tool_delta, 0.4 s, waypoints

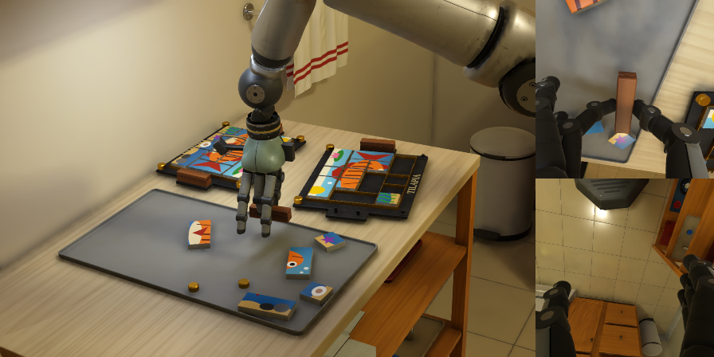R 605 575 1314, 0 100 0, -96 0 29, 126, tips 0 -75 145, 23 74 147, 0 74 147, -23 74 147. L -38 712 1306, 1 100 0, 37 0 93, 13, tips 0 16 144, 23 -80 144, 0 -15 145, -23 -78 145. Base. Camera 1632, -3 45 89, 100 6 0

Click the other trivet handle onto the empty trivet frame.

R500500500500500500500 L426571500500500496487t500474486i500500500m500538477r500500500 B500500500
